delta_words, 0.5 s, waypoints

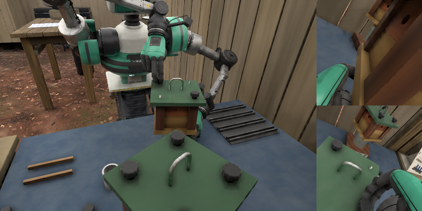R 4 257 616, 2 100 0, -15 0 -99, 18, tips 14 29 124, 24 64 125, 6 61 125, -10 42 56, -22 42 51. L 66 455 565, -91 30 -29, -30 0 95, 78, tips 15 2 124, 24 -91 126, 6 -91 126, -10 -43 56, -22 -42 51. Base. Camera 513, 0 51 86, 100 0 0

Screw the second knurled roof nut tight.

R right 1 down 1 away 2 cw 56 tipleft 1 close 15t504517495i498491497m500494498r500499501l500500500 L right 0 tipaway 0 close 14t502465498i499519500m500518497r500500500l501500500 B500500500
